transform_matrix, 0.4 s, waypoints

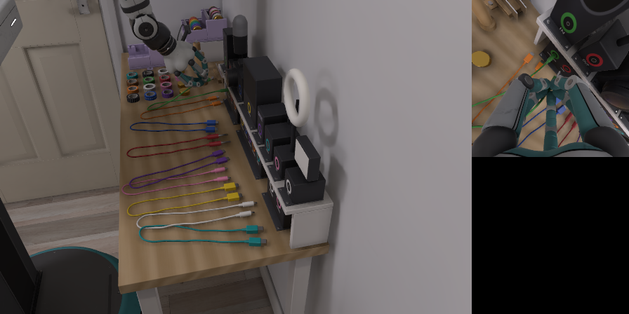R 609 263 121, 59 15 -79, 0 -98 -19, 9, tips 0 -13 145, 10 -4 144, 7 10 144, -6 12 144, -12 -5 144. Base. Camera 469 -896 682, 16 78 -60, 97 -22 -2
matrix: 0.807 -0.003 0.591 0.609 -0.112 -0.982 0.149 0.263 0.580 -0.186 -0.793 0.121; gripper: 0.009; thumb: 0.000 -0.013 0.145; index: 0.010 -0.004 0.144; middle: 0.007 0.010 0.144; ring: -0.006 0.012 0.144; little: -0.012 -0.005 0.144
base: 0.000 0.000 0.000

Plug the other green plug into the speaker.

matrix: 0.775 -0.144 0.616 0.623 -0.232 -0.971 0.064 0.313 0.588 -0.192 -0.785 0.153; gripper: 0.000; thumb: 0.000 -0.011 0.144; index: 0.008 -0.003 0.143; middle: 0.006 0.008 0.143; ring: -0.006 0.008 0.143; little: -0.009 -0.003 0.143
